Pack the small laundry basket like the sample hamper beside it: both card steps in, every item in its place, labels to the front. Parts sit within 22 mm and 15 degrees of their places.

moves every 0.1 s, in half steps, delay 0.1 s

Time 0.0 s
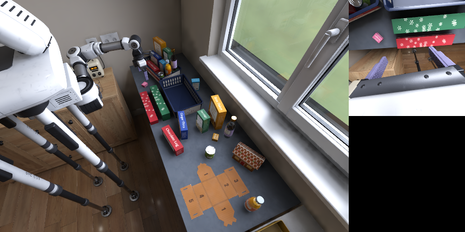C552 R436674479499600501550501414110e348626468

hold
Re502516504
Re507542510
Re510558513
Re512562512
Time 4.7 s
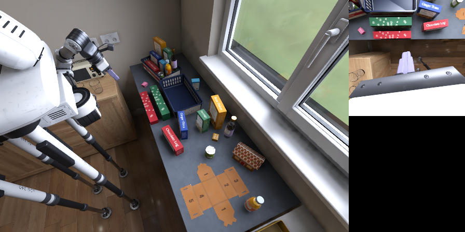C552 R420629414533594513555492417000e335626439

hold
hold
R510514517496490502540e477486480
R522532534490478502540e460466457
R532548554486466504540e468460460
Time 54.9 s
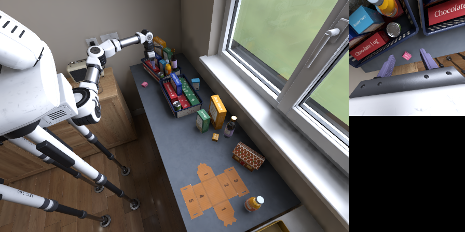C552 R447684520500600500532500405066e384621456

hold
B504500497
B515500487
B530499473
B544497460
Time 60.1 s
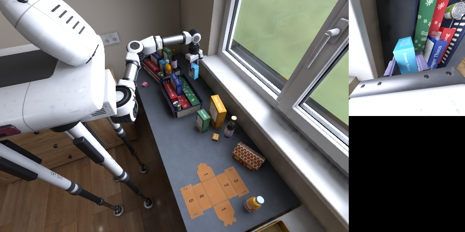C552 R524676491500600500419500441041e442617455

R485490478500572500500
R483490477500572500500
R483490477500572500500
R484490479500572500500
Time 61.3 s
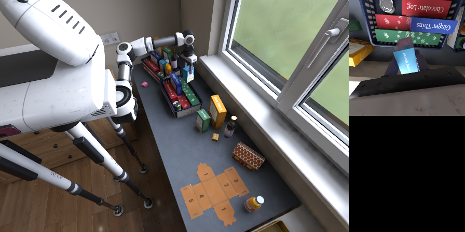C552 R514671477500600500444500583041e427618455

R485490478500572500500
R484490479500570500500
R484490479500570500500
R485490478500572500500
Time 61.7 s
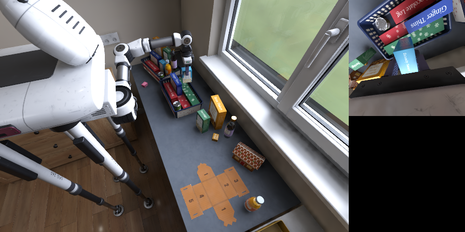C552 R510669473500600500493500600041e423620455

R484492476500572500500
R483492477502572499500
R484494479502572499500
R484498479500572500500
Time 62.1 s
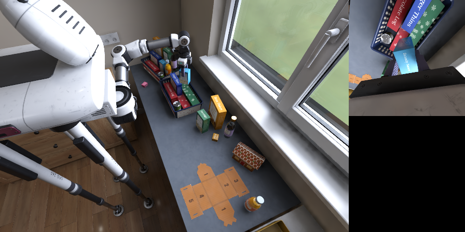C552 R507668468500600500545499589041e419621455

R485504478498572501500
R485512478500572500500
R486522480500568500500
R488534484500550500500
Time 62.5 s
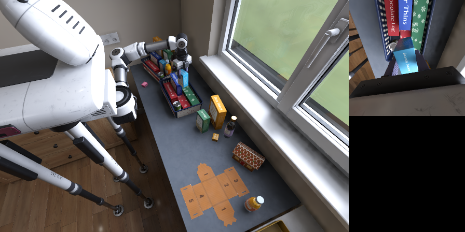C552 R504670463500600500584500554041e416625455

R493540490500532500500
R497528495500516500500
hold
hold
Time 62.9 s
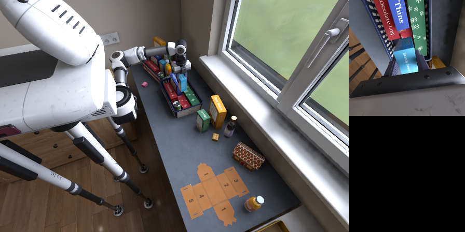C552 R503676461500600500593500536041e414630456

hold
hold
R500520504
R502544508
R501564506
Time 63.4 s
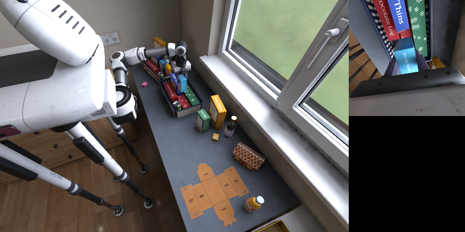C552 R503679462500600500593500536041e414631456

R502572504
R498576501
R500574500
R500566500e498540501
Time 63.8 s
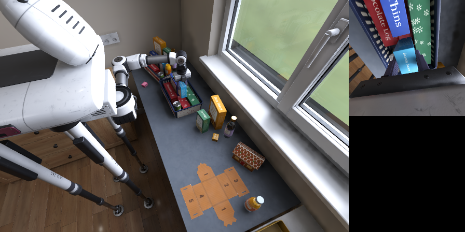C552 R503695463500600500593500536041e413638457

R499556498
R499540498
R500526500500500500516
R500512500
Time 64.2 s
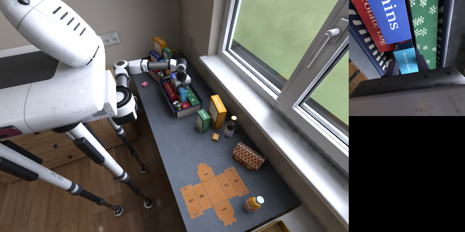C552 R503706463500600500593500536041e413645457

hold
hold
hold
hold
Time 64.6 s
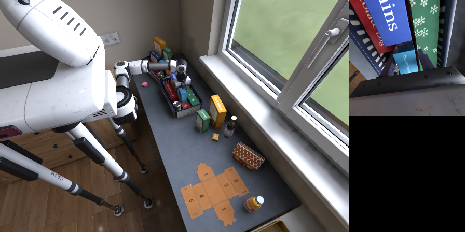C552 R503707463500600500593500536057e413646457

R500500500
hold
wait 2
R500480500
R500458500
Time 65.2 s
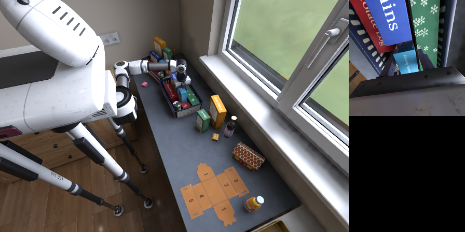C552 R503707463500600500593500536057e413646457

R501440497
R504434489500500500496
R519440460
R530452428
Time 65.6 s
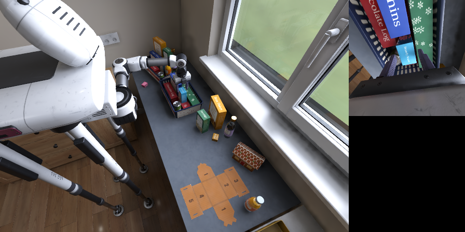C552 R503696462500600500593500536057e413640457

R539472409500498500500
R542488401e553494508
R543496398e563502508
R545498397e567496506
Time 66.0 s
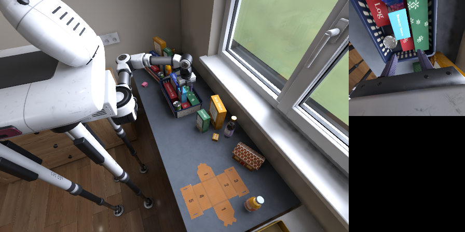C552 R511689444500600500593500537053e422636458

R544498400498498501500e576492502
R544498400
R543498398
R543496398
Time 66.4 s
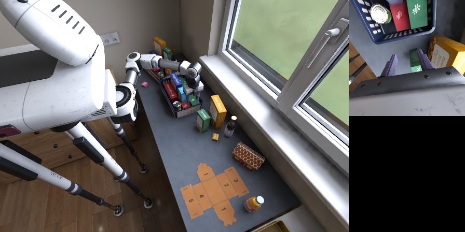C552 R520688423500600500593500538053e438635458

R543496398
R545498397500498500500
R543498398
R544496400
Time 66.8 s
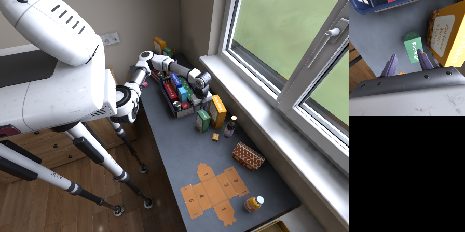C552 R529688401500600500592500538053e458632455

R544496400
R543496398e596500450
R543498398
R544498400500498500500
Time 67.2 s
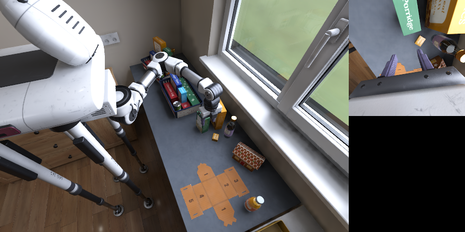C552 R539687379500600500592500538053e479630446

R544496400
R545496397
R545496397
R544496400497498499500
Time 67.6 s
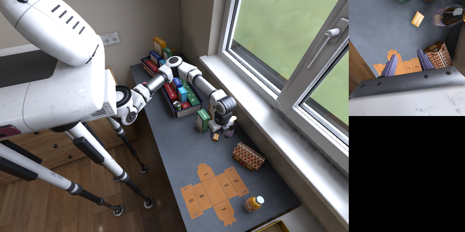C552 R548686358500600501592500539053e497629431

R544496400
R543498398
R543498398
R544496400
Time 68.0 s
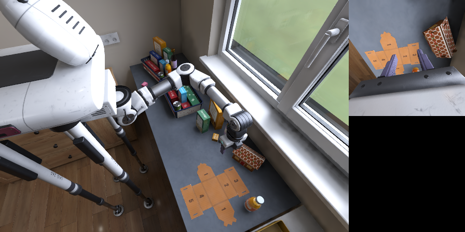C552 R558686336499600500592501540053e511629413

R544496400499498498500
R544496400
R543496398
R543496398
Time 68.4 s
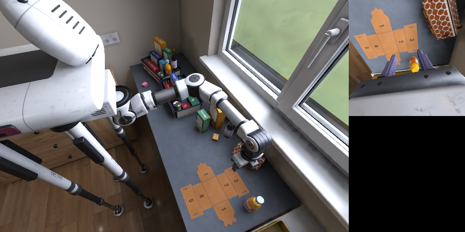C552 R567685315500600500591500541053e520629391

R544498400
R543498404
R536498421499498498500
R526498443
